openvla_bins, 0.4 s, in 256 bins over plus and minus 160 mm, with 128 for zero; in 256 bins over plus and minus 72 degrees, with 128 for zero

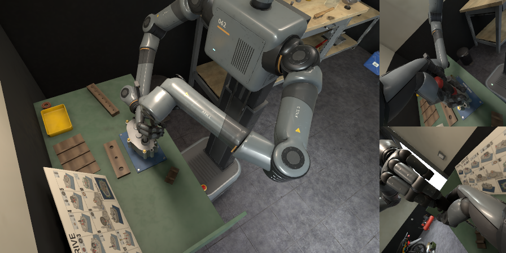R -107 5 861, 93 35 -14, -37 75 -55, 4, tips 17 37 123, 24 57 125, 6 57 125, -14 57 121. L -129 -33 822, -10 57 82, 37 78 -50, 26, tips 17 -25 123, 25 -67 125, 6 -68 125, -13 -41 58. Base. Camera 1807, 10 -57 -82

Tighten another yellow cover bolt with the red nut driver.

128 128 128 128 128 128 9 128 128 128 128 128 128 128 128 128 128 128 128 129 128 128 130 112 105 77 128 139 130 129 121 129 128 121 130 128 129 129 128 128 128
